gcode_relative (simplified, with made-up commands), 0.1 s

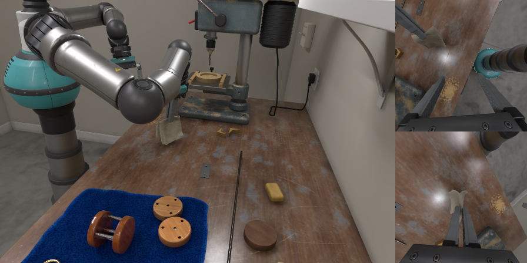R 315 -201 100, -1 25 -97, 0 97 25, 6. L 246 -30 129, 3 -30 -95, -95 29 -12, 80. Camera -61 -915 466, 50 73 -46, 84 -55 4

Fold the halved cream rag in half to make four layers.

T1 G91 G1 X0.7 Y-12.8 Z-7.9 A4.4 B-0.4 C-0.1 S5.2
